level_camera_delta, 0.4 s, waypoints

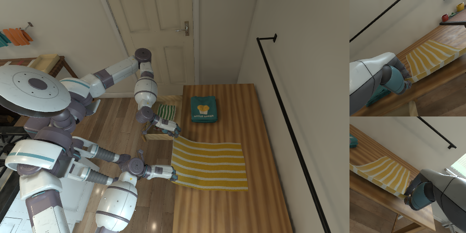R -142 968 284, 16 99 -1, 98 -16 -8, 0, tips 22 54 151, 30 69 154, 6 66 153. L -119 967 551, 17 98 -1, -98 17 8, 0, tips 22 -52 151, 29 -70 154, 7 -67 152. Base. Camera 1886, -10 81 58, 99 12 0

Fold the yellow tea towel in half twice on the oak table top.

R505440499502500521500t501511496i499489496m500499500 L504439500502500521500t501489496i500510496m500500500 B500500500
